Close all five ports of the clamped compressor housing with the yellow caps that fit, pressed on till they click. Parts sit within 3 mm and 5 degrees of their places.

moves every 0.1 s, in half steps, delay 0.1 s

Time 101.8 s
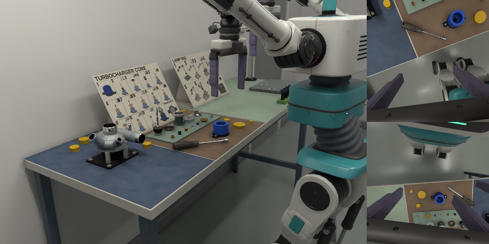C518 R578540572500600500427500432128e632485622 L537565522500600500573500568128e522487449

hold
B498500504
B493500514
B487500527
B480499540
L502500496 B474499551
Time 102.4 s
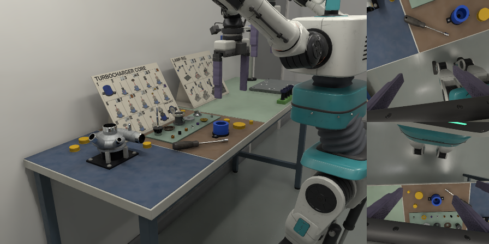C518 R577540566500600500431500428128e630485620 L540565514500600500569500572128e527487442

B469498561
R500500496 B466498568
B465498572
B464498574
L500500500 B464497573
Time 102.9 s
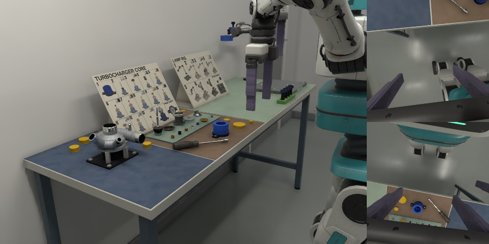C518 R581540536500600500453500412128e616485602 L559566476500600500547500588128e569487402

B465497570
B468498564
B473499556
R498500502 B478499546
B484499534
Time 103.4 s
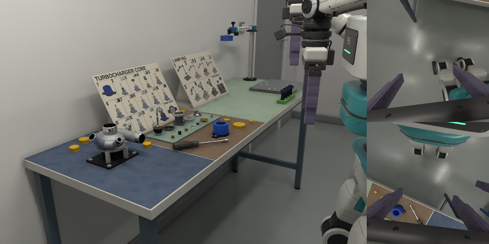C518 R590540515500600500473500404128e610484588 L582565452500600501527500596128e603487383

L498500502 B490500520
B497500508
R498500502 L496500502 B508500507
B521500515
R496502502 B534501526
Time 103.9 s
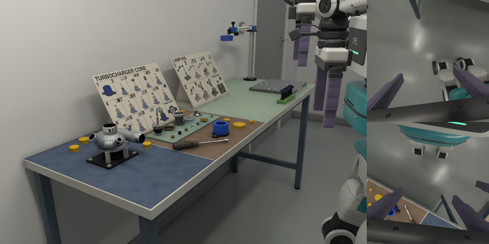C518 R590540510499600500479500402128e607484583 L586565447499600500521500598128e615487378

L496502498 B545502535
R496502498 B554502542
B559502546
B561503547
B559503546
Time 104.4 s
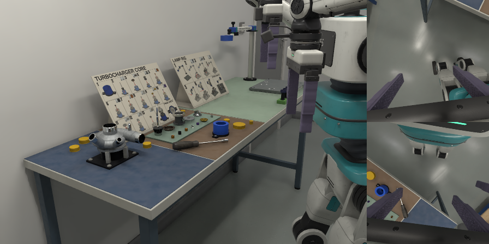C518 R561540503500600500494500400128e571485578 L566565439500600500506500600128e607487376

B553502542
B545501536
B534501527
B522501517
hold
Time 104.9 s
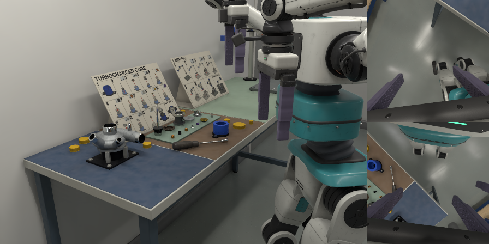C518 R536540492500600500508500400128e532485567 L550565430500600500492500600128e598487372

hold
hold
hold
hold
R498500500
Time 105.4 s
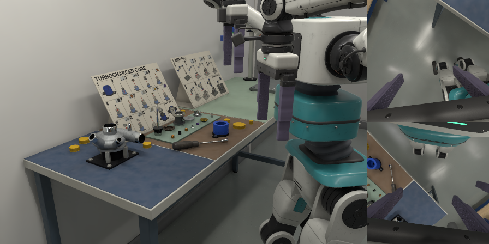C518 R536540492500600500508500400128e530485566 L550565429500600500492500600128e598487372

hold
hold
hold
R505510516500502498460
R510520533498506494460
R513534557497510490460
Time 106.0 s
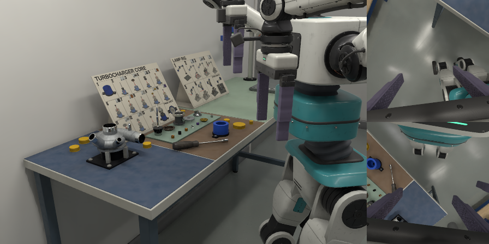C518 R536541493500600500508500400128e529485567 L550565429500600500492500600128e597487372

R518546575497512488500
R523552585497514486464e509540596
R525552589497516486500e520544601
R523554589497516486500e528552601
R523554589497514484500e538556598
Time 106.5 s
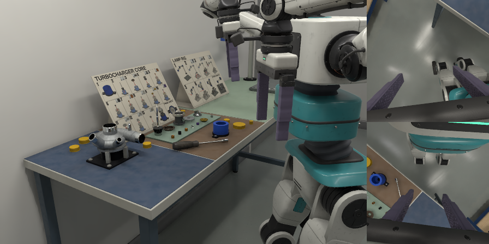C518 R541553513511599496495496400073e531495591 L550565429500600500492500600128e597487372

R523554589497514484500e550558597
R523554589497514486500e561560593
R523554589499516486500e573560588
R523554589499516486500e585558579
R523554589499514486500e594556571
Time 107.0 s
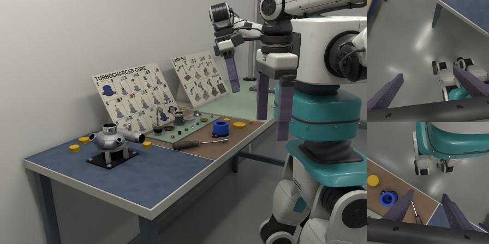C518 R548570540524596489478494403073e552515622 L550565429500600500492500600128e597487372

R523554589497514486500e603548558
R521554587497514486500
R521554587499514486500
R521556589499516486500
R521556587499516486500
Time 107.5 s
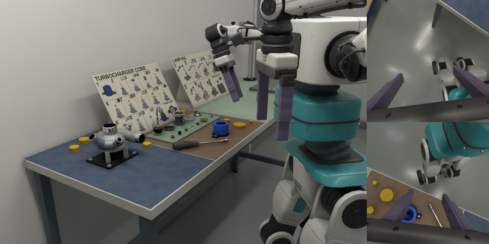C518 R553583562534592482466494406073e575525634 L550565429500600500492500600128e598487372

R521556587499514486500
R519558585497514488500
R519560583497514488500
R519564581499514486500
R516568571499514486500
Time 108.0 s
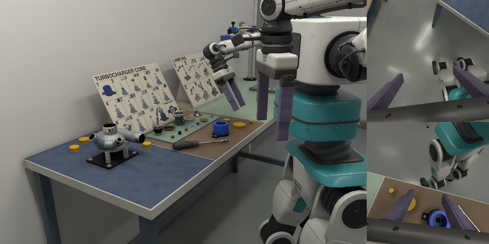C518 R559599585543586473452496412073e597529636 L550565429500600500492500600128e597487372

R513568559499514488500
R508560536
R503548512502502500500
R498526500
hold
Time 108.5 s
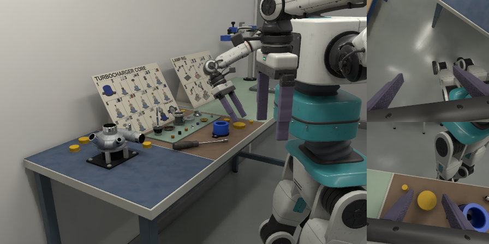C518 R562617598548582467444500417073e595529636 L550565429500600500492500600128e597487372

hold
R500500500
R500502500
R500510498
R500520498
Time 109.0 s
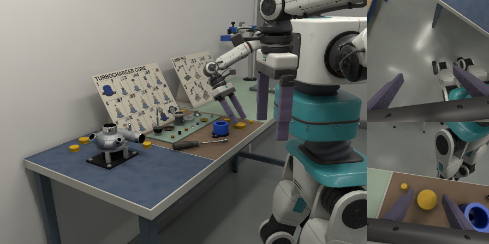C518 R562618597547582468444500417073e595529636 L550565429500600500492500600128e597487372

R500526500
R500526500
R500516500
hold
hold
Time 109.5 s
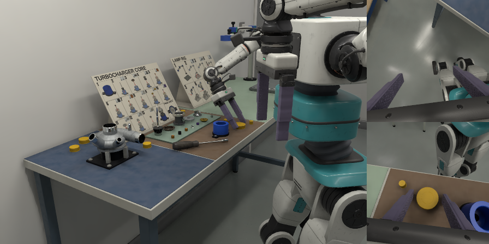C518 R562623597547582468444500417073e592529636 L550565429500600500492500600128e597487372

R500500500500502500460
R500500500500500500460
R500500500500500500460
hold
hold
R500500500500500500460
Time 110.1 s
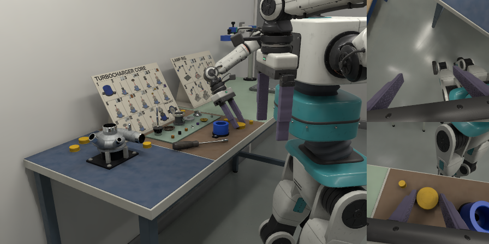C518 R562623597547582468443500418054e592529636 L550565429500600500492500600128e597487372

R500500500500500500490
R500500500500500500490
R500500500500500500490
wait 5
R500480500
R498458498500502500500e522502499
R483436489500510500500e524504497
R469424478500518498500e512504499
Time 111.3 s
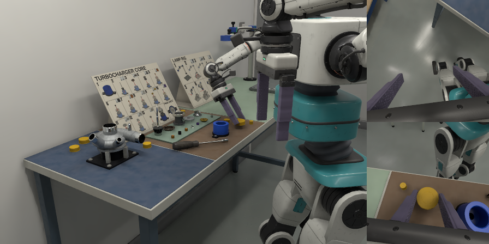C518 R561617597546582467442500419054e595529636 L550565429500600500492500600128e597487372

R446428465498524498500
R427438454498530498500
R415448447500532498500
R411454445500532500500
R409460445498532502500
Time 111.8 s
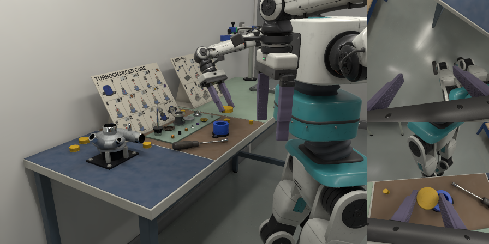C518 R543599586537582457423501436054e590529636 L550565429500600500492500600128e597487372

R407464445498532502500
R407468445498532500500
R405470445500532500500
R405474443500532502500
R405474443500532502500e443486481
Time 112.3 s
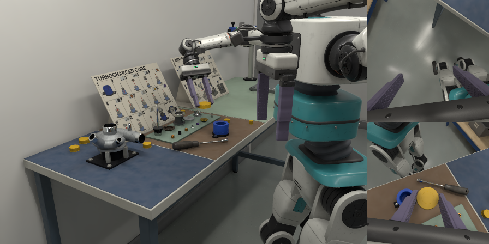C518 R518590570523582447408501461054e574527633 L550565429500600500492500600128e597487372

R405478445500532502500e443484477
R403480445500532502500e443486475
R403482445498532502500e442488471
R403484445498532502500
R403486447500532502500
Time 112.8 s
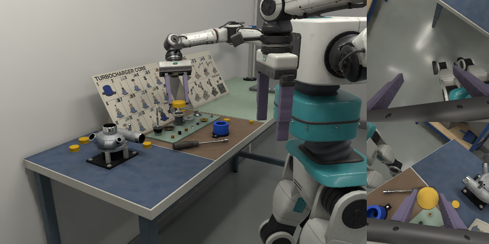C518 R491584555506582443400501490054e557524626 L550565429500600500492500600128e597487372

R403488447500532502500
R403490445500532502500
R401492446500534502500
R401494448500534502500
R401498450502532502500e442488437
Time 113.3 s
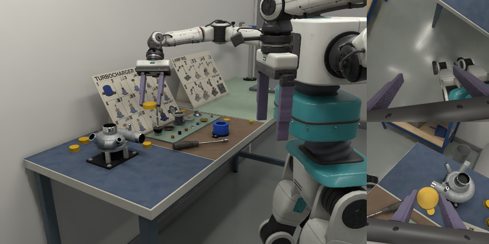C518 R465581540489582443402501521054e540521614 L550565429500600500492500600128e597487372

R401502450502532502500e444490431
R401506450500532502500e450492427
R405516451500532502500e456500424
R413520457502530504500e460508426
R438530471502522504500
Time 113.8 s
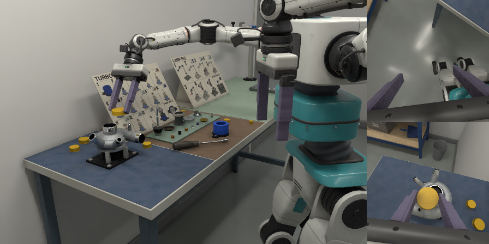C518 R437583524472582450414501550054e523521590 L550565429500600500492500600128e597487372

R465534486500516502500
R486524497
R496510502
hold
hold
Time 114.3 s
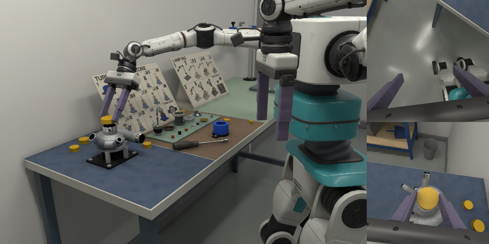C518 R432588522468582452417500556054e521523586 L550565429500600500492500600128e597487372

R500508500
R500516500502502500500
R500520500
R500518500500500500500
R500520500
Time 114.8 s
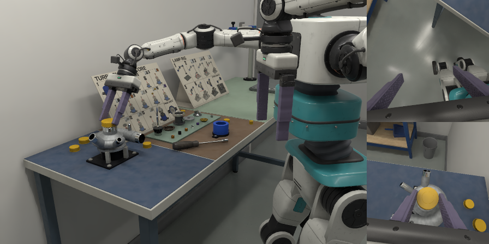C518 R432591522467582453418500557054e521525585 L550565429500600500492500600128e597487372

R500520500
R498520498
R498518496
R498516498
R500514498
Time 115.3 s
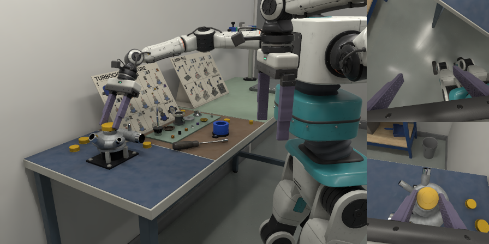C518 R432594522467582453418500557054e521526585 L550565429500600500492500600128e597487372

R500506500
R502498502
R502496502
hold
hold
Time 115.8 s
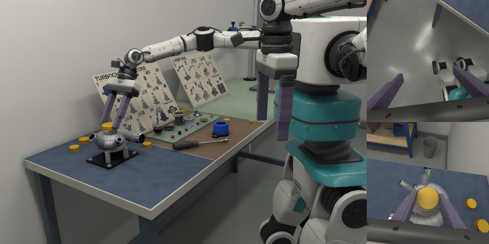C518 R432594522468582453418500557054e521526585 L550565429500600500492500600128e597487372

hold
R500488500
R500476500
R500470502
R500472500
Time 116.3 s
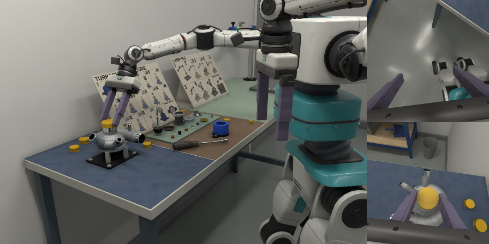C518 R432590522467582453418500557054e521525586 L550565429500600500492500600128e597487372

R500484500
hold
hold
R500508500
R498518500
R498520498
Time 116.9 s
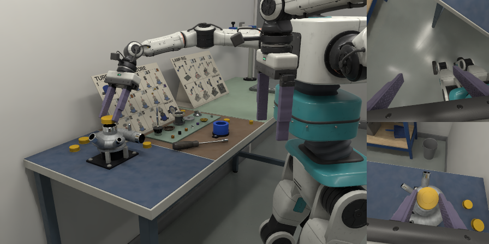C518 R432588522468582453418500557054e521523586 L550565429500600500492500600128e597487372

R500518498
R500518500
R500520500
R498522498
R498522496
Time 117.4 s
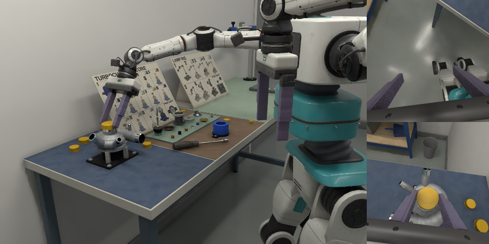C518 R432593522468582453418500557054e521526585 L550565429500600500492500600128e597487372

R498518498
R498516498
R500506500
R500496502
R502492502
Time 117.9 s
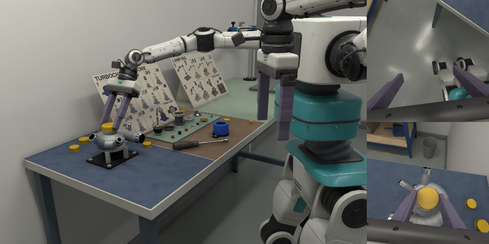C518 R432594522467582453418500557054e521526586 L550565429500600500492500600128e597487372

hold
hold
R500492502500500500519
hold
hold
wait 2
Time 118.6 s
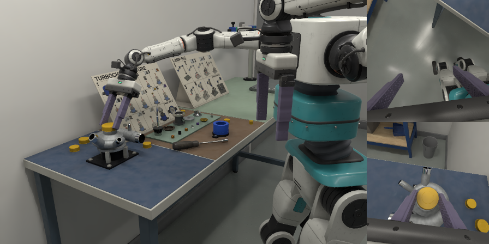C518 R432593522466582453418499557072e521526586 L550565429500600500492500600128e597487372

hold
hold
hold
hold
R500482498
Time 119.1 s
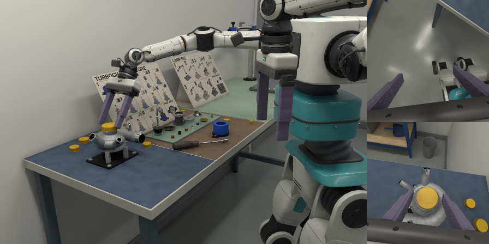C518 R432593522467582453418500557073e521526586 L550565429500600500492500600128e597487372

R504462500
R523444511500496500500
R544442526500490500462
R566460540500488500500e540470572
R585484549500486498500e553480583
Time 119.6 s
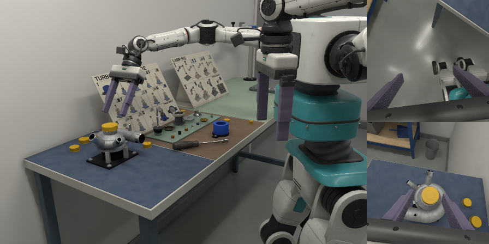C518 R438582526469582452415499553073e524520592 L550565429500600500492500600128e597487372

R593500555498486498500e559494585
R595506555500484498500
R595512555500484498500
R595512555500484498500
R595514555500484498500
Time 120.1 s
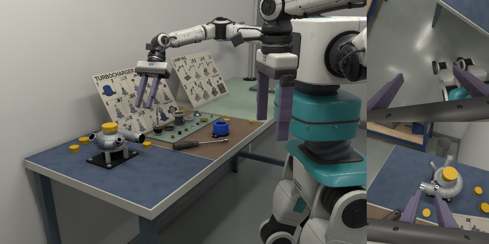C518 R466583542476582448409499541035e545519618 L550565429500600500492500600128e597487372

R593514553500484498500
R595518553500484498500
R595518555500484498500
R593520555500484498500
R593520555500486498500
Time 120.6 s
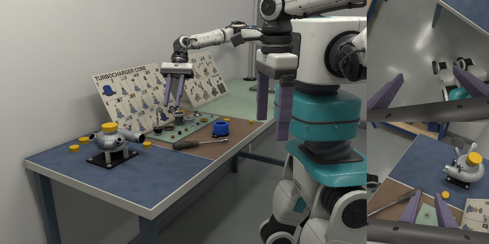C518 R489586556483582445404499529035e563524629 L550565429500600500492500600128e597487372

R593520555500486498500
R593520555500484498500
R595520555502484498500
R595520555502484498500e592524503
R593522555500484498500e592526499
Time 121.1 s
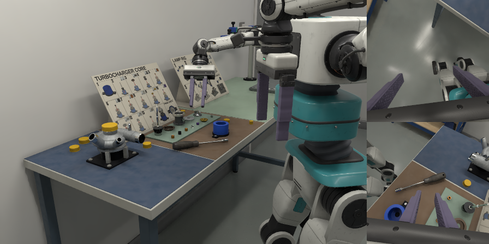C518 R517592572491582443401499515035e594530636 L550565429500600500492500600128e597487372

R593522555500484498500e590520493
R593524555500486498500e587514487
R593524555500486498500e583516481
R593524555500484498500e577516478
R591524555502484498500
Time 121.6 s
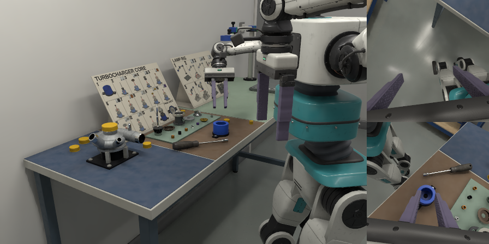C518 R540597585498582442400499503035e614535633 L550565429500600500492500600128e597487372

R591526555502484498500
R593528555502484498500
R591530555500486498500e556504471
R589534553500486498500
R581542549502486500500
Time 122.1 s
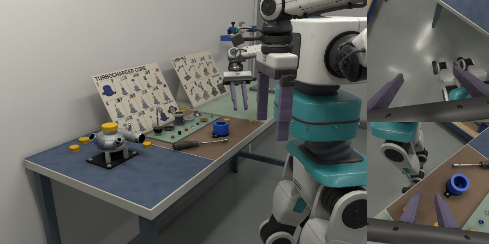C518 R565605600506582442401499490035e632536625 L550565429500600500492500600128e597487372

R570548542502486498500
R542550526e506506496
R515544509
R500526502
hold
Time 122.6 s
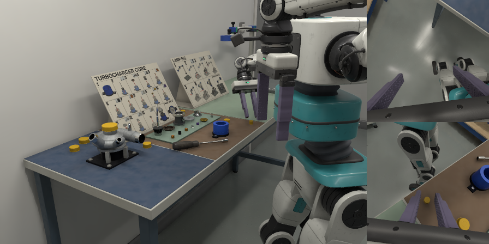C518 R577617607511582443402500482035e637537622 L550565429500600500492500600128e597487372

R500500500
hold
R500502500
R498510500
R498518500
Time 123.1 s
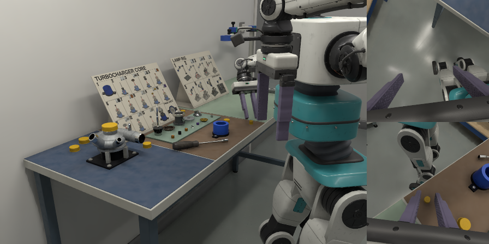C518 R577618607511582444402500482035e637537623 L550565429500600500492500600128e597487372

R500524500500498502500
R500524498
R500516500500500500500
hold
R500500500
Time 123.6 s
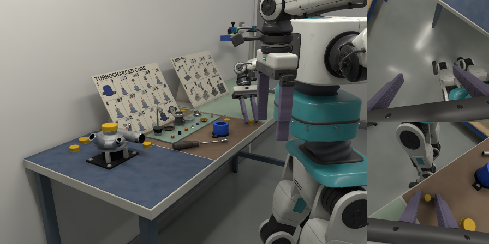C518 R577623607511582444402500481035e635538623 L550565429500600500492500600128e597487372

R500498498500500500465
hold
hold
hold
hold
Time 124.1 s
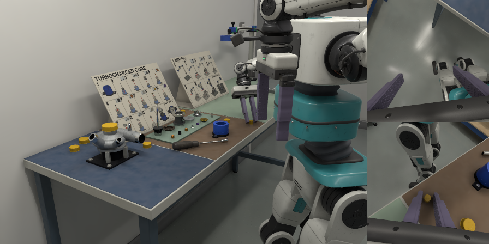C518 R577623607511582444402500481016e635538623 L550565429500600500492500600128e597487372

hold
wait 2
R500482500
R498460498500502500500e512492493
R483438489500508500500e514494491
R463428478500514500500e508494496
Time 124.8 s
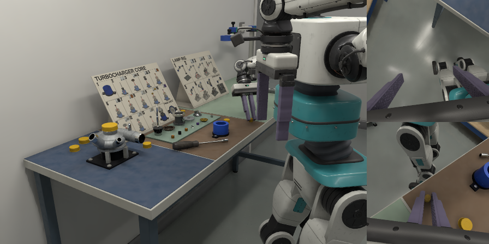C518 R576619607510582444402500482016e636537623 L550565429500600500492500600128e597487372

R438438463498520500500e496498504
R419452451498526500500e481502513
R409462445498528500500e467504520
R409468445498526500500e463506522
R407472445498526502500
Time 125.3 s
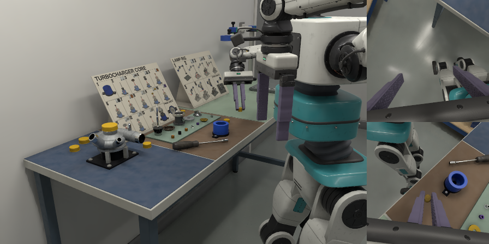C518 R557602595498582443400501504016e631536626 L550565429500600500492500600128e597487372

R405476445500528502500
R405476445500528502500
R405478445500526502500e435494526
R405480445498526502500e427498522
R405480443498528502500
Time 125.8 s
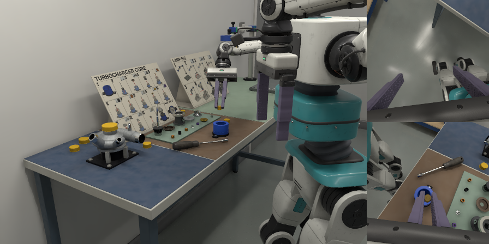C518 R534596581485582445404500526016e617535632 L550565429500600500492500600128e597487372

R405482445500528502500
R405484447500528502500
R405484447500528502500
R405484447500526502500
R403484447500526502500
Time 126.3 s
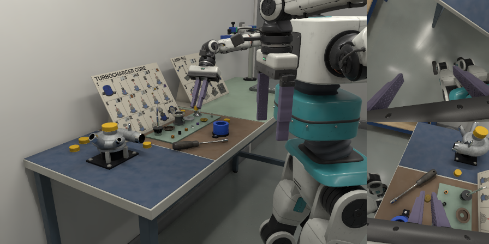C518 R508591566472582450413501550016e592530636 L550565429500600500492500600128e597487372

R403484447500528502500
R405486447500528502500
R405486447500528502500
R403488447500528502500e399476456
R403490447502526502500e401470446
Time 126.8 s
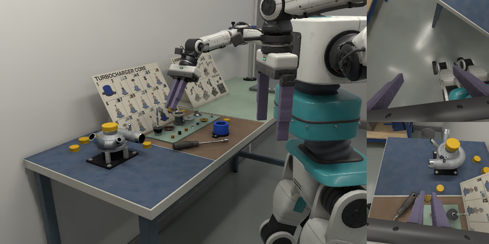C518 R483587551461582459428501570016e564524630 L550565429500600500492500600128e597487372

R403490449502526502500
R403494449500528502500
R407500451500526502500
R415506455502524502500
R436514468502520502500
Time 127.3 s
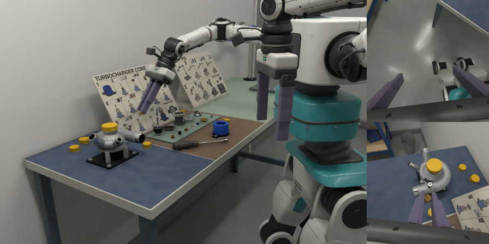C518 R457585536452582469447501585016e539519612 L550565429500600500492500600128e597487372

R461522482500514502500
R482516497
R494506502500502502500
hold
hold
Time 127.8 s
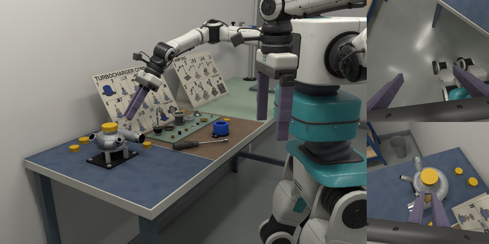C518 R448589531448582475457500590016e531520603 L550565429500600500492500600128e597487372

R498510500
R498520500
R500522500
R500518500
R500518500e496500494
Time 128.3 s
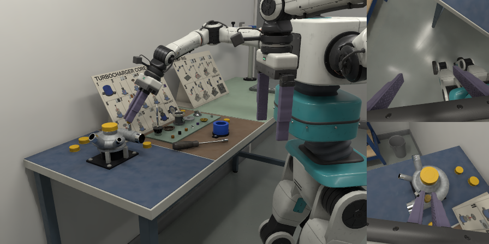C518 R447592531448582475457500590016e531521603 L550565429500600500492500600128e597487372

R500518500
R498518498
R498520498
R498516498
hold
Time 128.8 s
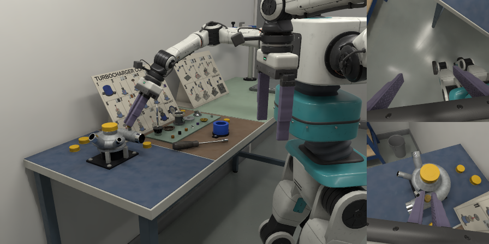C518 R447595531447581475457500590016e530522602 L550565429500600500492500600128e597487372

R500506500
R502496502
R502494502
hold
hold
